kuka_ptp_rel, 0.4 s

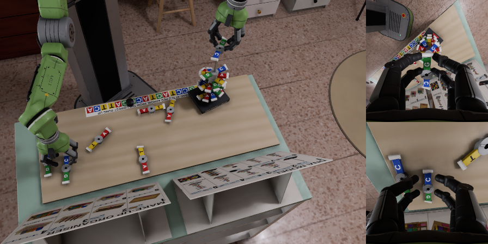R joints 45 -5 26 74 143 113 45, 365 -482 53, 4 -3 -100, 61 79 0, 32, tips 18 -24 146, 18 24 146, -18 24 147, -18 -24 147. L joints -8 -4 83 34 122 152 -33, 525 109 300, -3 -8 -100, 94 35 -6, 18, tips 18 17 146, 18 -17 146, -18 -17 146, -18 16 146. Torso joints 837. Base. Camera 907 -552 1063, -30 40 -87, 73 69 6

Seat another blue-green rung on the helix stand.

R: GRIP(31.9)
L: PTP_REL {A1 -0.01, A2 -0.26, A3 -1.32, A4 1.21, A5 0.81, A6 -0.97, A7 0.79}
L: GRIP(3.2)
